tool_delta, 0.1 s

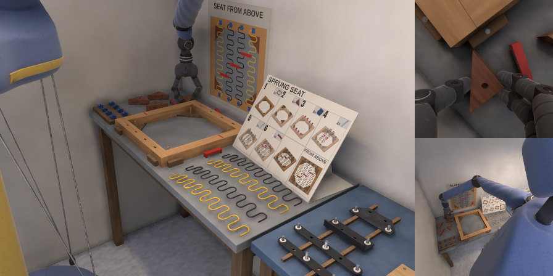R -99 665 1774, 0 100 0, -100 0 6, 37, tips 0 -30 177, 15 30 178, -15 28 178. Base. Camera 696, 0 45 89, 100 0 0

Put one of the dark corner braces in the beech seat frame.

R500500500500500500485t500506498i500493498m500496499 B500500500
